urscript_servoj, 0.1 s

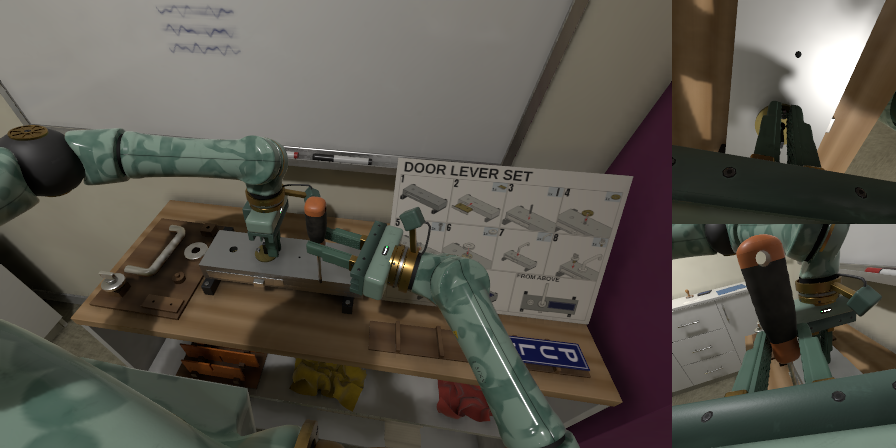R joints 15 43 -10 123 133 -57 -49, 436 -129 223, 25 97 -1, 97 -25 3, 27. L joints 98 6 -98 76 121 -98 11, 517 -13 93, -5 0 -100, -100 -1 5, 8. Torso joints 254. Base. Camera 105 -202 584, 72 10 -69, 15 -99 1
servoj([0.2630, 0.7548, -0.1714, 2.1396, 2.3165, -0.9960, -0.8522]) # right
rq_move(193) # right
servoj([1.7101, 0.0997, -1.7181, 1.3220, 2.1161, -1.7112, 0.1867]) # left
rq_move(237) # left
set_torso([0.254])
set_base([0.000, 0.000, 0.0000])

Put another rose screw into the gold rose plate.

servoj([0.2630, 0.7550, -0.1715, 2.1406, 2.3161, -0.9952, -0.8514]) # right
rq_move(254) # right
servoj([1.7112, 0.1024, -1.7179, 1.3243, 2.1176, -1.7122, 0.1865]) # left
rq_move(214) # left
set_base([0.000, 0.000, -0.0002])
